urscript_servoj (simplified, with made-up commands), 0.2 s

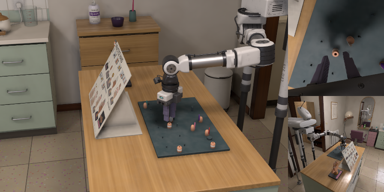R joints -70 95 96 89 -95 -84 41, 747 239 64, -1 -1 -100, -86 -50 1, 32. Torso joints 668. Base. Camera 1308 1527 825, -30 -85 -43, -94 33 0
servoj([-1.2152, 1.6500, 1.6781, 1.5569, -1.6589, -1.4689, 0.7114])
rq_move(181)
set_torso([0.668])
set_base([0.000, 0.000, 0.0000])

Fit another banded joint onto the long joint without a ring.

servoj([-1.2153, 1.6418, 1.6850, 1.5552, -1.6461, -1.4613, 0.7130])
